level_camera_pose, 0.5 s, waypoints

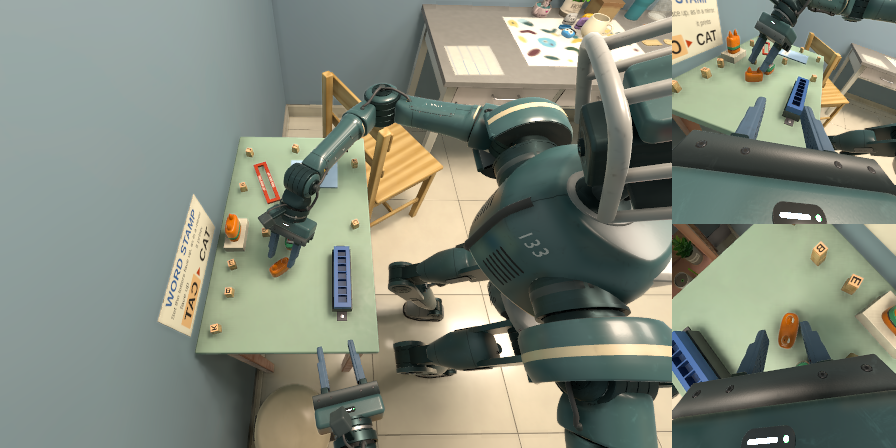R -114 685 302, -27 83 -48, -89 -2 46, 45. L 17 617 80, -20 28 94, 98 -1 21, 49. Base. Camera 744, 2 86 50, 100 -3 0
R471671325473583452411498546045 L504654270480528594598499521049 B500500500

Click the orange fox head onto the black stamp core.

R476671329453579462436499577045
